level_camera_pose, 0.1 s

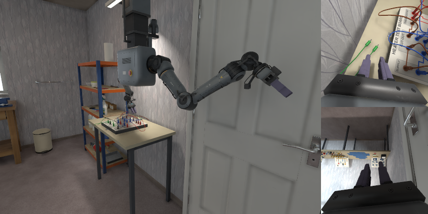R 511 68 648, 45 63 -63, 70 18 69, 25. L -312 471 1929, 49 77 -42, -65 0 -76, 25. Base. Camera 1355, 0 20 98, 100 -2 0
R628517412545563437570518569025 L422618732549577458435500424025 B500500500

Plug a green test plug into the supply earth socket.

L423619731549576458435500424025
